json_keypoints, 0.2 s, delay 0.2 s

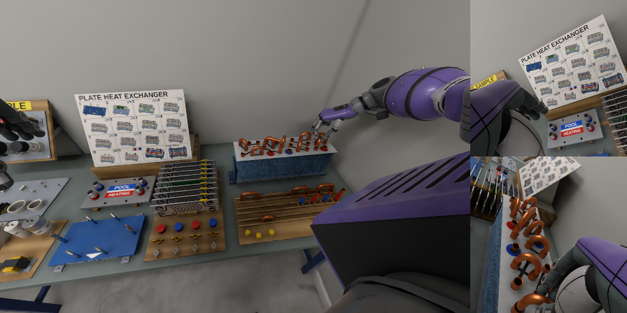R 410 -571 220, 6 6 -100, 76 64 8, 8, tips 15 36 124, 24 58 126, 7 58 125, -10 42 56. L 408 167 444, 0 0 -100, -100 0 0, 96, tips 15 12 123, 21 -106 124, 4 -106 125, -13 -107 122. Base. Head -27 44. Camera 103 -38 608, 64 -33 -70, -46 -89 0
{"right": {"points": [403.0, -579.0, 339.8, 399.0, -580.2, 219.0, 420.2, -562.4, 221.4], "thumb": [15.2, 35.6, 124.4], "index": [23.8, 58.4, 125.6], "middle": [6.5, 58.4, 125.4], "ring": [-9.9, 42.1, 56.0]}, "left": {"points": [408.0, 167.5, 564.1, 350.1, 167.3, 444.1, 466.1, 167.3, 444.2], "thumb": [15.1, 12.0, 123.1], "index": [21.1, -105.7, 124.2], "middle": [4.0, -106.2, 125.3], "ring": [-12.5, -106.9, 121.6]}, "base": [0.0, 0.0, 0.000], "head": [-0.473, 0.769]}

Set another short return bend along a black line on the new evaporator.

{"right": {"points": [403.1, -578.6, 330.3, 402.0, -577.3, 209.9, 417.3, -564.5, 211.5], "thumb": [16.2, 47.0, 120.3], "index": [22.6, 52.1, 123.7], "middle": [6.1, 52.1, 122.5], "ring": [-9.8, 42.2, 55.9]}, "left": {"points": [408.1, 167.7, 564.1, 350.2, 167.5, 444.0, 466.2, 167.5, 444.1]}, "base": [0.1, 0.0, 0.000]}
